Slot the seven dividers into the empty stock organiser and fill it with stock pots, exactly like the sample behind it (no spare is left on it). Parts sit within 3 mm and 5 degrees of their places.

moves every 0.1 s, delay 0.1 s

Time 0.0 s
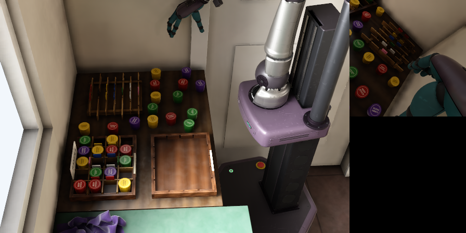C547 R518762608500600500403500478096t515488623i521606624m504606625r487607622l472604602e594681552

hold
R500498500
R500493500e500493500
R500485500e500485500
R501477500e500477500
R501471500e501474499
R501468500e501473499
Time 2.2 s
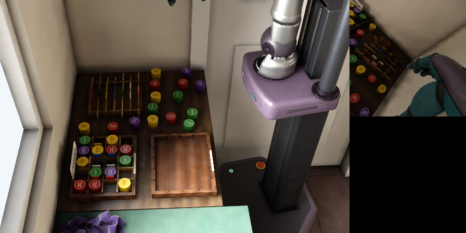C547 R518728608500600500403500478096t515488623i521606624m504606625r487607622l472604602e594646552

B499503500
B497513500
B494528500
B491541499
B489548499
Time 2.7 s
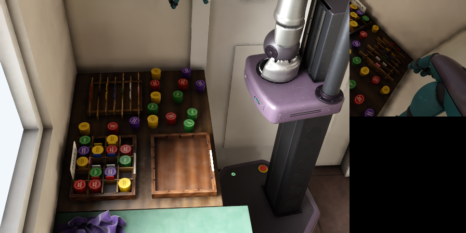C547 R523728596500600500402500478096t515488623i521606624m504606625r487607622l472604602e599646542

B490547500
B492538500
B495523500
hold
hold
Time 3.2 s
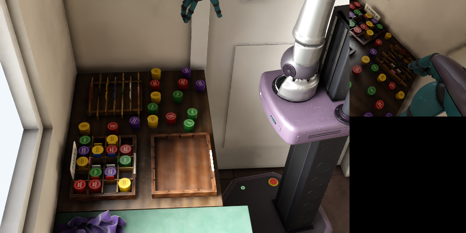C547 R530728582500600500402500478096t515488623i521606624m504606625r487607622l472604602e605646526

R499500503
hold
hold
hold
hold
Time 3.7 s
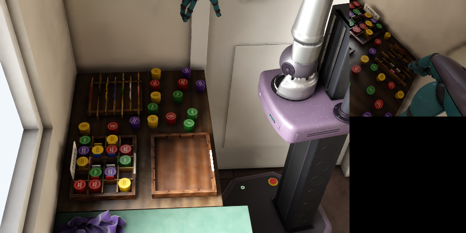C547 R529728583500600500402500478096t515488623i521606624m504606625r487607622l472604602e606646527

hold
hold
Ri498500500m500487500r500495501
Ri496500500m500461491r500472499l501485506
Ri495500500m501443468r501440477l505454502
Rm502453453r502441452l507437478
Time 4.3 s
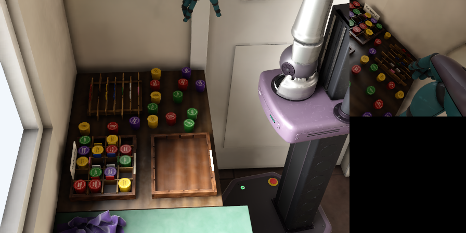C547 R529728583500600500402500478084t515488623i517606624m504567615r485575619l473586609e606646527

Ri498500500m502476459r505465447l506452454
Rr502492467l504480457
hold
Rr500500497l501500496
R499501500t500509501i500491501l501501497
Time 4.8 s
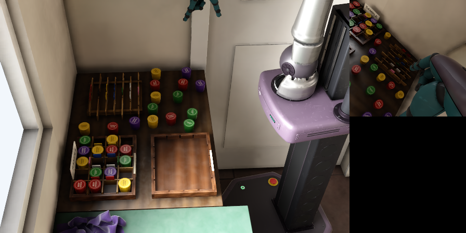C547 R529728583500600500402500478071t515488623i516605624m506543575r490540567l479538562e606646527

R497504499t500512501i500489501r500500499
R492509499500501500500t500515501i500487501l500501498
R485517498500502500500t500512500i500487500
R477525497500502501500t500513500i500486500
R470533496500503501500t500513500i500488500
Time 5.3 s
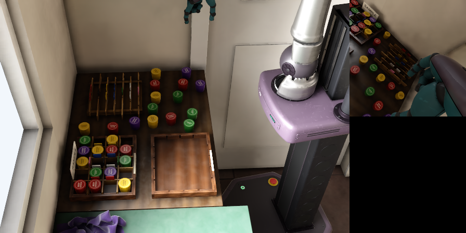C547 R525733582500600500402500480042t515507624i516585625m506543574r490540566l479539560e603646529

R465539496500503501500t500513500i500487500
R463541496500504501500t500511500i500488500
R462542495500504501500t500509500i500488500
R462542495500504501500t500508500i500489500
R461542495500504501500t500509500i499496500
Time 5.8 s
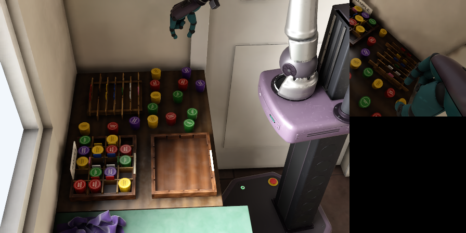C547 R509750581499600500401499484017t515523624i516567625m506543574r490540566l479539560e590648540

R461542495500504501500t500509500i500495500
R461542495500504502500t500505499i500493499m500500499r500500499
R461542495500505502500t500501500i500498500m500501500r500500499
R462542495500505502500t500508498i501492498m500500499l500500499
R462542495501504501500t500500501i500501500m500500501r500500501l501500500
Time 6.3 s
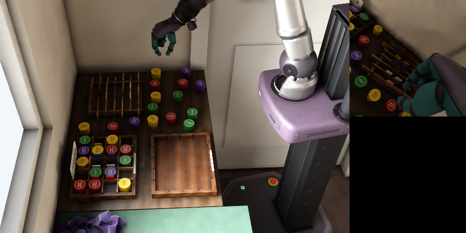C547 R491770578498600499400498491003t515533624i516558624m506543574r490540565l479539559e574655552

R462542495501504501500t500506498i501493498m500500499r500501500l500500499
R461541495501504501500t500498501i499504501m500500501r500500501l500500501
R461541495500504502500
R462542495500504502500
R464542495500504502500
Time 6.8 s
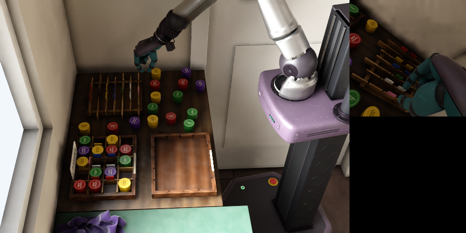C547 R476786577497600499400497496005t515533624i515561625m506543575r490540566l479539560e558667563

R467543496500504501500
R471542497500504501500
R476538497
R483530499
R490520500
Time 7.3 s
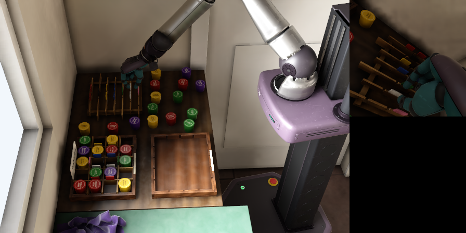C547 R464805575497600499400497501005t515532625i515561625m506543575r490540567l479539560e550684578

R496512500
hold
R500501500500501501500
hold
hold
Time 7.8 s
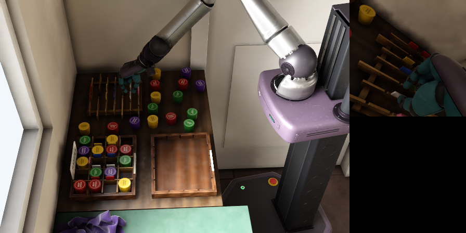C547 R463807575496600500400496502005t515532625i515561625m506543575r490540567l479539560e551690585

hold
R502505499501499500500
R503509499e506517518
R503512500e507521520
R502511500e506519517
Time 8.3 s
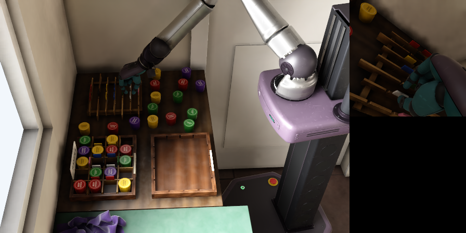C547 R463809575496600500400496501005t515532625i515561625m506543575r490540567l479539560e553694589

R501509500e503514511
R501507499e500511507
Re501505504
hold
hold
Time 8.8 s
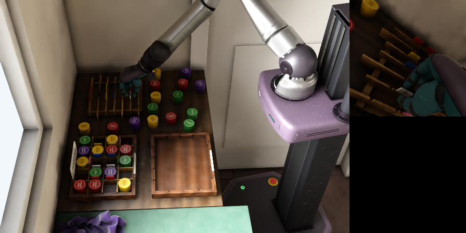C547 R464812575496600500400496501005t515532625i515561625m506543575r490540567l479539560e554698592

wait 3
R502499499
hold
hold
R501499499
hold
hold
Rt500506500i501496500
hold
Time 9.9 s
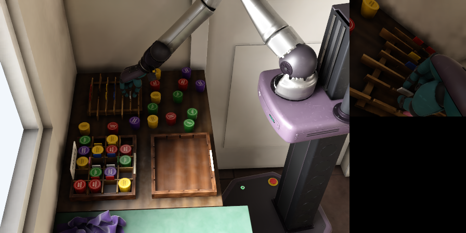C547 R464812575496600500400496501004t515533625i516561625m506543575r490540567l479539560e554698592

Rt500506500i501496500
Rt500505500i500496500
Rt500505500i500496500
Ri500495500
Rt501506498i501495498m500500499r500500499l500500499
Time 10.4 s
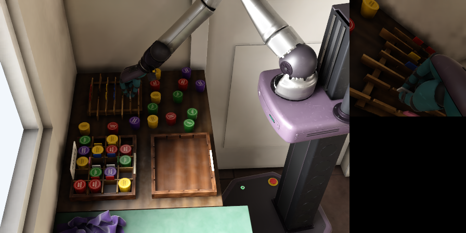C547 R464812575496600500400496501000t515540625i516556626m506543575r490540567l479539560e554698592

Rt501515494i502486494m500500497r500500497l500500497
Rt502523489i504479489l501500497
Rt502524489i504477489m500500497r500500497
R501497500m500500497r500500497l501501497
R501495499m500500497r500500497
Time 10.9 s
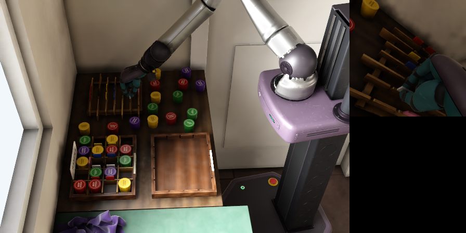C547 R464812575496600500400496501000t516542624i518555625m507544571r490540563l479539557e554698592

R501490499t502523490i503477489m500500497r500500497
R501484499m500500497r500500497l500500498
R502474499
R502464498m500500497r500501497l500500498
R504462494500503500500
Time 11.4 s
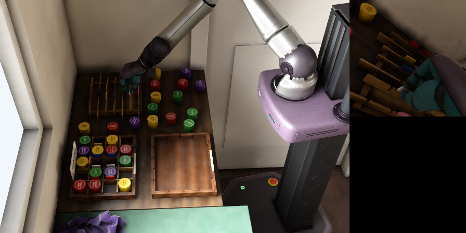C547 R464805575496600500400496501000t515542624i516555625m507544567r491540559l479540553e552688583

R507467487500507500500m500500497l500501498
R513479479500512500500e523495518
R519489469500517500500m500501498r499501499
R521494462501521501500
R522496455501524502500e499508506
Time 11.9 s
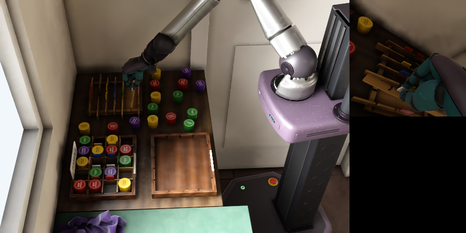C547 R469796566497600501402497519000t515542624i516555625m507545563r490541557l478541551e557682583

R523497453501525502500r500502499l500501499e489504494
R524498452501525501500e482502485
R525499453501525501500e476501477
R526500453501525500500e472502472
R526499453501525500500e470503469
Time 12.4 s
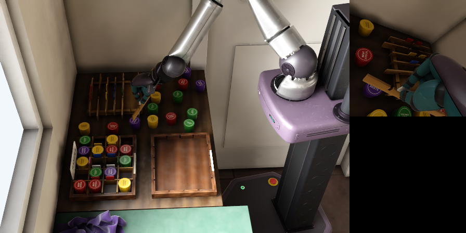C547 R479796546495600503415494553000t515542624i516555625m507545563r490543556l478542550e550684577

R526499454501525500500e469505466
R526500453501525499500e468508463
R526500454501525499500e468511461
R526500453501525499500e469513460
R526500453501525499500
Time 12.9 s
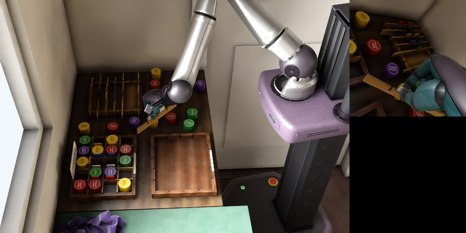C547 R489796527497600506439493579000t515542624i516555625m507545563r490543556l478542550e537687563

R526500453501525499500
R525500453501525499500
R525500453500525499500
R525500454500526499500
R525500455500525499500e483521461
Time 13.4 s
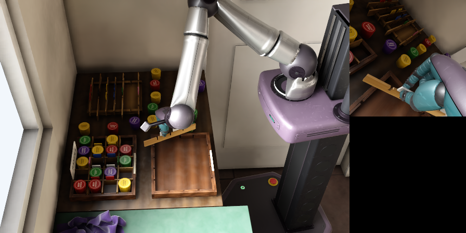C547 R500796505500600507476493597000t515542624i516555625m507545563r490543556l478542550e527693545

R525500455501525499500e484523462
R523502459501522499500e487521466
R518507468500518499500
R513513478500512499500
R507515489500507500500
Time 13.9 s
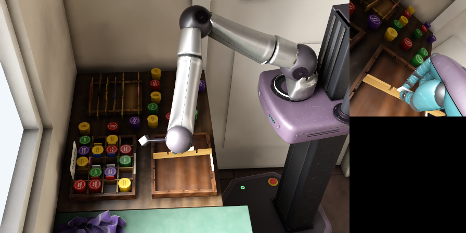C547 R508798491503600508502492600000t515542624i516555625m507545563r490543556l478542550e522701532

R504514496t504523490
hold
R501504501499500500500
hold
hold
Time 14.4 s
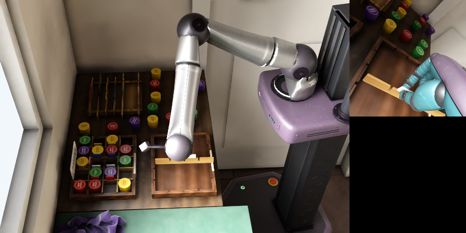C547 R508802490503600508504492600000t515542624i516555625m507545563r490543556l478542550e521704530

hold
hold
hold
R500499502
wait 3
R499500500500499501500
R497500499501498502500
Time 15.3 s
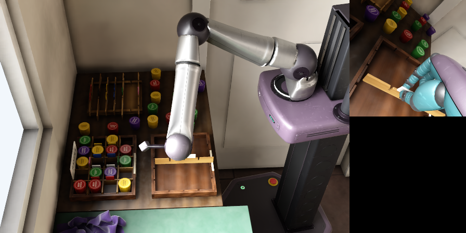C547 R508802490503600507504493600000t515542624i516555625m507545563r490543556l478542550e521704530

R497501499500498503500
R499502500500499503500
R501504500
R501506501
R501508501
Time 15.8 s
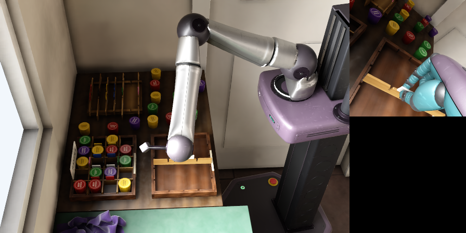C547 R507803489500600508503492600000t515542624i516555625m507545563r490543556l478542550e521704529

R501509501
R501509501
R501508501
R501505501
R501503501
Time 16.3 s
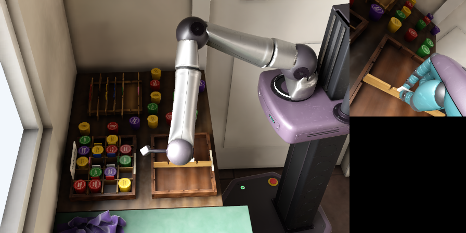C547 R507807489500600508503492600000t515542624i516555625m507545563r490543556l478542550e520707528

R501503501
R501503501
hold
hold
hold
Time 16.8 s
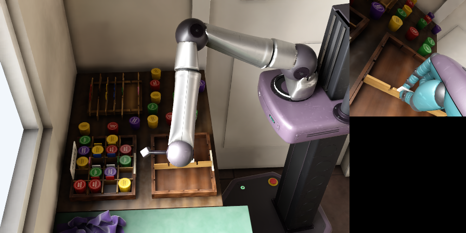C547 R507808489500600508503492600000t515542624i516555625m507545563r490543556l478542550e520707528

R499500500
R498501500
R499503500
R500504501500500501500
R501506501500500502500
R502508501500500503500
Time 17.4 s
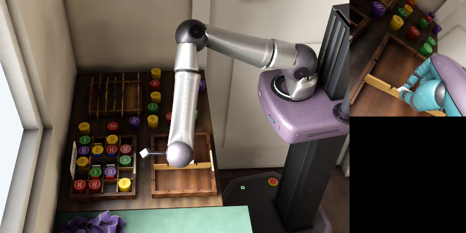C547 R507809489499600508503492600000t515542624i516555625m507545563r490543556l478542550e519708527

R502507501
R501505501
hold
hold
Rt503517493i503482493
Rt501506498i501494498
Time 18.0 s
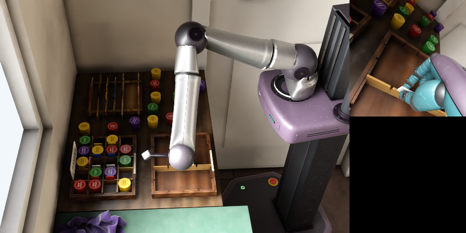C547 R507811489497600508503492600000t515542624i516555625m507545563r490543556l478542550e519709527

Rt500499500i500501500
Rt500497500i500503500
Rt500495500i499505500
Rt500491500i499507500m500500502r500498504l500498504
Ri499505500m500499507r500499503l500499503
Rt500495500i500501500m500499505r500498507l501498506
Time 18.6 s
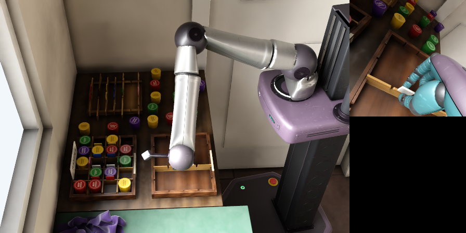C547 R507812489497600508503492600005t515533624i515562625m507544566r490542559l478540553e519709527

R501498501t500499500m500497505r500500504l501499502
R501492501m500499504r500500504l500500502
R501484501r500500502l500500502
R500476504500501500500r500500502
R498473508500504500500m499501502
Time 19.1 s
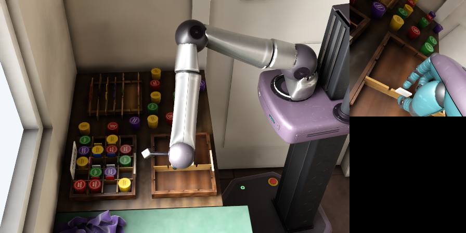C547 R507807489497600508503492600005t515532624i516561625m507543572r490541564l478540557e520706528

R493479520499509500500r500500502l500500502
R488489532499515500500r500499501e503495529
R484496542499520500500m500501501r500499501
R482499548499523500500l501500501
R481499551499524499500m500500501
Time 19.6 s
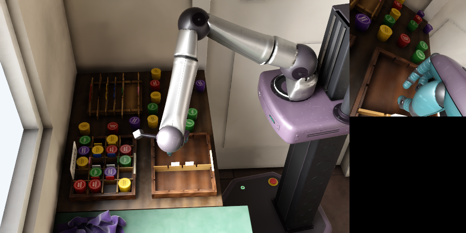C547 R502802502499600507524493597006t515532624i516561625m506544574r490540566l478540559e522703539

R480499552499524499500
R480499552500525500500
R481500552500525500500
R481500552500525500500
R481500552499524500500e506509531
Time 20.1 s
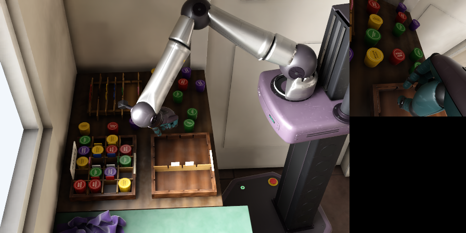C547 R494802524502600506557494582005t515532624i516561625m506543575r490540566l479539560e524704553

R480499552499524500500
R480499552499524500500
R481500552499525500500
R481500552500525501500
R481500552500525501500
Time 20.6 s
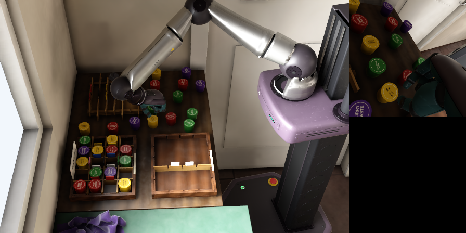C547 R485802545504600504582495556005t515532624i516561625m506543575r490540566l479539560e527708564

R481499552500524500500
R481499551499524501500
R481500551499525501500
R481500551500525501500
R481500550500524501500
